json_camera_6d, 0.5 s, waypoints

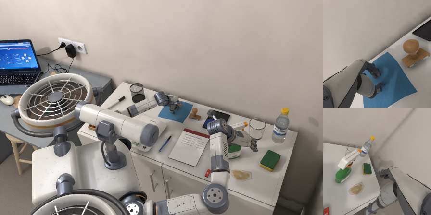R 318 174 1308, 10 71 70, 95 -27 14, 96, tips 15 -12 123, 21 106 124, 4 106 125, -13 107 122, -28 104 102. L 74 18 1811, 11 68 72, -42 69 -59, 19, tips 16 -32 122, 23 -65 124, 6 -67 124, -10 -40 63, -21 -40 57. Camera 1303, -10 -71 -70
{"right": {"position": [0.318, 0.174, 1.308], "rotation": [-0.286, -0.655, 0.700, 0.953, -0.270, 0.137], "gripper": 0.096, "thumb": [0.015, -0.012, 0.123], "index": [0.021, 0.106, 0.124], "middle": [0.004, 0.106, 0.125], "ring": [-0.013, 0.107, 0.122], "little": [-0.028, 0.104, 0.102]}, "left": {"position": [0.074, 0.018, 1.811], "rotation": [0.900, 0.245, -0.362, -0.423, 0.691, -0.586], "gripper": 0.019, "thumb": [0.016, -0.032, 0.122], "index": [0.023, -0.065, 0.124], "middle": [0.006, -0.067, 0.124], "ring": [-0.010, -0.040, 0.063], "little": [-0.021, -0.040, 0.057]}}

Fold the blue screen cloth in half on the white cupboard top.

{"right": {"position": [0.319, 0.174, 1.308], "rotation": [-0.286, -0.655, 0.700, 0.953, -0.270, 0.137], "gripper": 0.096, "thumb": [0.015, -0.012, 0.123], "index": [0.021, 0.106, 0.124], "middle": [0.004, 0.106, 0.125], "ring": [-0.013, 0.107, 0.122], "little": [-0.028, 0.104, 0.102]}, "left": {"position": [0.077, 0.017, 1.818], "rotation": [0.900, 0.249, -0.358, -0.422, 0.699, -0.576], "gripper": 0.000, "thumb": [0.016, -0.045, 0.120], "index": [0.023, -0.056, 0.123], "middle": [0.006, -0.058, 0.122], "ring": [-0.010, -0.041, 0.058], "little": [-0.021, -0.040, 0.053]}}
